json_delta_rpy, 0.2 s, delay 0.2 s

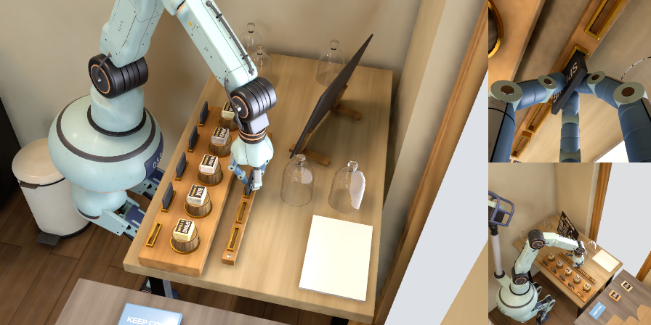R 376 -218 54, 0 0 -100, 100 -1 0, 7, tips 0 -13 146, 9 6 145, -9 6 145. Base. Camera 555 -1059 1013, -16 67 -72, 97 23 0

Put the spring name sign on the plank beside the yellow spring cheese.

{"arm": {"position": {"x": -0.5, "y": -0.6, "z": 16.0}, "grip": 0.00, "thumb": {"thumb_x": 0.0, "thumb_y": 1.5, "thumb_z": -0.6}, "index": {"index_x": 1.2, "index_y": -0.1, "index_z": 1.0}, "middle": {"middle_x": -1.1, "middle_y": -0.2, "middle_z": 1.3}}}
